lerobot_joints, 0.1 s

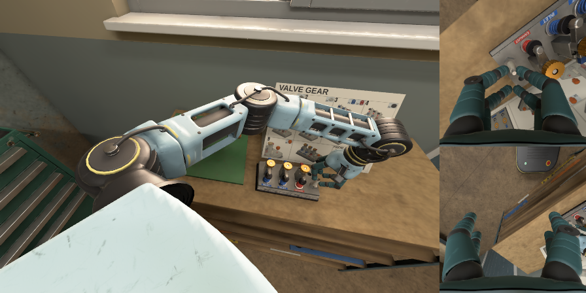R joints -5 135 22 118 -44 80 125, 376 -263 304, 0 0 -100, 0 100 0, 112, tips 19 -66 131, 19 66 131, -19 66 131, -19 -66 131. L joints 86 8 -95 63 -95 93 151, 534 53 85, -4 17 -98, -10 98 17, 9, tips 19 12 130, 19 -14 131, -19 -8 129, -19 8 129. Torso joints 690. Base. Head 51 50. Camera 102 59 566, 40 50 -77, 78 -63 0
{"right_j1.pos": -5.0, "right_j2.pos": 135.0, "right_j3.pos": 22.3, "right_j4.pos": 118.1, "right_j5.pos": -44.0, "right_j6.pos": 80.2, "right_j7.pos": 125.3, "right_grip.pos": 100, "right_thumb_x.pos": 18.6, "right_thumb_y.pos": -65.8, "right_thumb_z.pos": 131.2, "right_index_x.pos": 18.6, "right_index_y.pos": 65.7, "right_index_z.pos": 131.2, "right_middle_x.pos": -18.6, "right_middle_y.pos": 65.7, "right_middle_z.pos": 131.2, "right_ring_x.pos": -18.6, "right_ring_y.pos": -65.7, "right_ring_z.pos": 131.2, "left_j1.pos": 86.4, "left_j2.pos": 8.3, "left_j3.pos": -95.0, "left_j4.pos": 63.5, "left_j5.pos": -94.6, "left_j6.pos": 92.7, "left_j7.pos": 151.4, "left_grip.pos": 8, "left_thumb_x.pos": 18.7, "left_thumb_y.pos": 11.9, "left_thumb_z.pos": 129.6, "left_index_x.pos": 18.6, "left_index_y.pos": -13.8, "left_index_z.pos": 131.4, "left_middle_x.pos": -18.6, "left_middle_y.pos": -8.2, "left_middle_z.pos": 128.7, "left_ring_x.pos": -18.6, "left_ring_y.pos": 8.2, "left_ring_z.pos": 128.9, "t1.pos": 690.4, "forward.pos": 0.0, "left.pos": 0.0, "turn_left.pos": 0.0, "pan.pos": 50.9, "tilt.pos": 50.1}

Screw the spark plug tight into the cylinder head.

{"right_j1.pos": -5.0, "right_j2.pos": 135.0, "right_j3.pos": 22.2, "right_j4.pos": 118.1, "right_j5.pos": -44.0, "right_j6.pos": 80.3, "right_j7.pos": 125.3, "right_grip.pos": 100, "right_thumb_x.pos": 18.6, "right_thumb_y.pos": -65.8, "right_thumb_z.pos": 131.2, "right_index_x.pos": 18.6, "right_index_y.pos": 65.7, "right_index_z.pos": 131.2, "right_middle_x.pos": -18.6, "right_middle_y.pos": 65.7, "right_middle_z.pos": 131.2, "right_ring_x.pos": -18.6, "right_ring_y.pos": -65.7, "right_ring_z.pos": 131.2, "left_j1.pos": 86.6, "left_j2.pos": 8.4, "left_j3.pos": -95.1, "left_j4.pos": 63.3, "left_j5.pos": -94.3, "left_j6.pos": 92.9, "left_j7.pos": 157.4, "left_grip.pos": 7, "left_thumb_x.pos": 18.8, "left_thumb_y.pos": 9.9, "left_thumb_z.pos": 128.7, "left_index_x.pos": 18.6, "left_index_y.pos": -13.6, "left_index_z.pos": 131.3, "left_middle_x.pos": -18.6, "left_middle_y.pos": -8.3, "left_middle_z.pos": 128.6, "left_ring_x.pos": -18.6, "left_ring_y.pos": 7.8, "left_ring_z.pos": 128.5, "t1.pos": 690.1, "forward.pos": 0.0, "left.pos": -0.1, "turn_left.pos": 0.0, "pan.pos": 50.9, "tilt.pos": 50.1}
